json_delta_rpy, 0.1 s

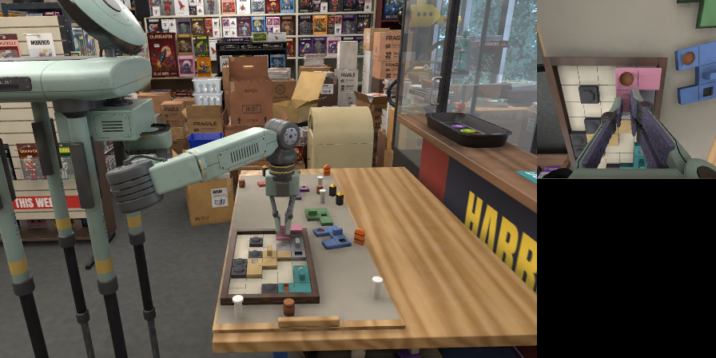R 601 -165 71, 0 0 -100, 100 -1 0, 11. Base. Camera 565 -1132 550, 0 94 -34, 100 -1 -2

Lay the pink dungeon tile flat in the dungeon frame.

{"arm": {"position": {"x": 0.1, "y": 0.3, "z": -2.1}, "grip": 0.00}}
